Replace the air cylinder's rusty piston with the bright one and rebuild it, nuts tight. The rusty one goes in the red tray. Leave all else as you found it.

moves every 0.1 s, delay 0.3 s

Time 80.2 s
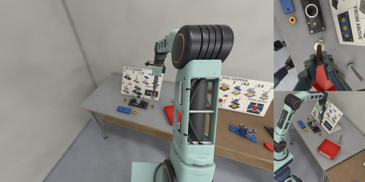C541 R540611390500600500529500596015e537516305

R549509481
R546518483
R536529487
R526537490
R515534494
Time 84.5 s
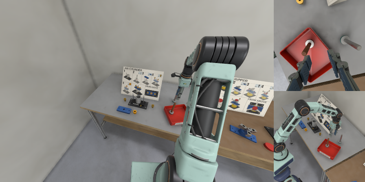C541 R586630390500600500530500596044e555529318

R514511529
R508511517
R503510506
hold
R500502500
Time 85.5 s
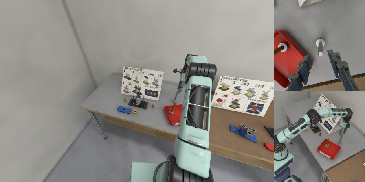C541 R596635410500600500530500596044e562549332

R499513503
R500516501
R500516500
R500515500
R500513500
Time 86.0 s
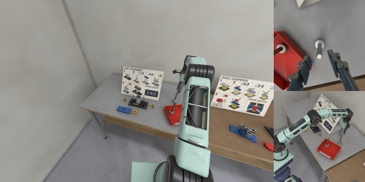C541 R596639411500600500530500596044e562552333

R500508500
R500503500
hold
R500500500
hold
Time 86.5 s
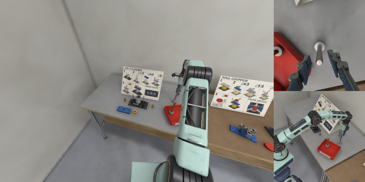C541 R596646412500600500530500596044e563554334

R500500500500500500464
hold
hold
hold
hold
hold
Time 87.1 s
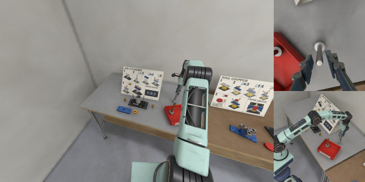C541 R596646412500600500530500596022e563554334

R500498500
R501490500
R500478500
R499464500
R496455500
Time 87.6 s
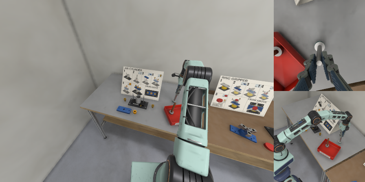C541 R596645411500600500530500596015e563553334

R490451499
R483453498
R473460498
R464468498
R456478496
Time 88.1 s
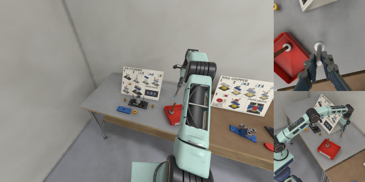C541 R591622411500600500530500596015e559545330

R452487495
R450494496
R450498496
R450499495
R450499495
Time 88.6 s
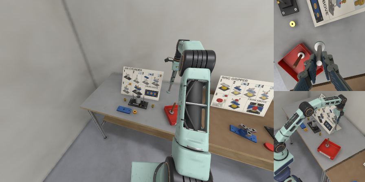C541 R565611409500600500529500596015e547533325

R449499495500500500500
R450499496
R450499496e484495495
R450499496
R449499495
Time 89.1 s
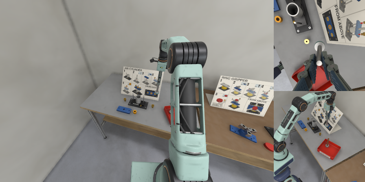C541 R537611406500600500530500596015e534528320

R450500495
R451502495
R456505496
R468510498
R483515499
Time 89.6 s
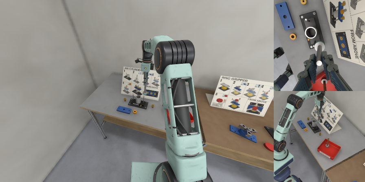C541 R512612404500600500530500596015e524527319

R495514499
R499508499
R500503500
hold
hold
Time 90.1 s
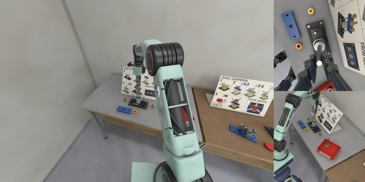C541 R503618403500600500530500596015e520529320

R500499499
hold
R499500499
R499501499
R500502499
R500503499
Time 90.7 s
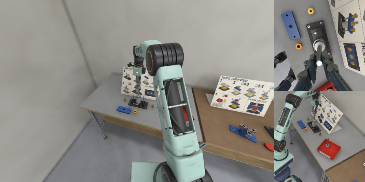C541 R503619403500600499530501596015e520529320

R500504500
R500504500
R500505500
R500504499
R500502499
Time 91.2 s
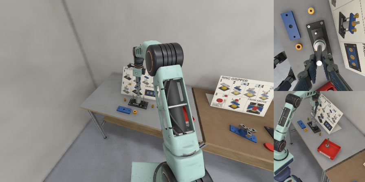C541 R502621403500600500530500596015e519529320

hold
R500499500
hold
R500501500
R500507500
R500514500
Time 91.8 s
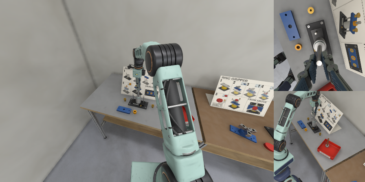C541 R502623403500600499530500596015e519530321

R500519500
R500521500
R500521499
R500519500
R500514500
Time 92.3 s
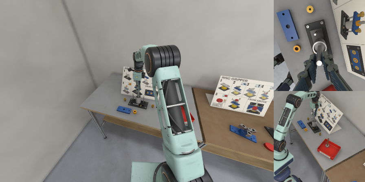C541 R503631403500600499530501595015e519532323

R500508499
R500503499
hold
hold
R500501500500500500521
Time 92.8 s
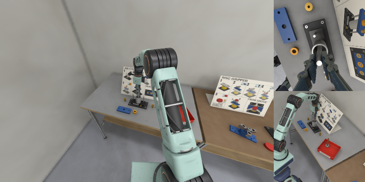C541 R502638403500600500530500595015e518534324

hold
hold
R500500500
hold
hold
hold
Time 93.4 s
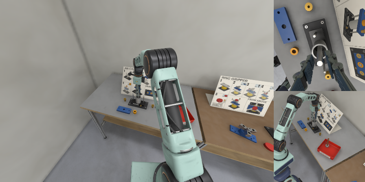C541 R502638403500600500530500595036e518534324

hold
R500488500500500500536
R500477500
R500471500
R497472498
R480479489
R463488479
